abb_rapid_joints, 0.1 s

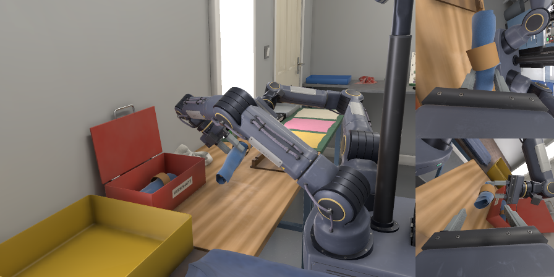R joints 72 56 95 95 -15 72 -124, 438 -194 191, 2 90 -43, 59 34 73, 88. L joints -13 57 21 55 3 106 -60, 442 -34 146, -66 -26 -70, -75 24 62, 39. Torso joints 422. Camera -61 1112 560, 45 -85 -28, -89 -46 -4
T_ROB_R: MoveAbsJ [71.8,56.0,94.7,95.2,-15.2,72.2,-124.1], vmax, fine, tool0;
T_ROB_R: g_MoveTo 87.9;
T_ROB_L: MoveAbsJ [-12.9,56.9,21.2,55.5,2.7,106.3,-60.1], vmax, fine, tool0;
T_ROB_L: g_MoveTo 39.1;
Set_torso [422.2];

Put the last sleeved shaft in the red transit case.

T_ROB_R: MoveAbsJ [71.7,52.4,92.3,94.4,-14.1,71.1,-117.5], vmax, fine, tool0;
T_ROB_L: MoveAbsJ [-14.2,54.6,18.9,54.4,-1.3,107.3,-58.7], vmax, fine, tool0;
T_ROB_L: g_MoveTo 29.9;
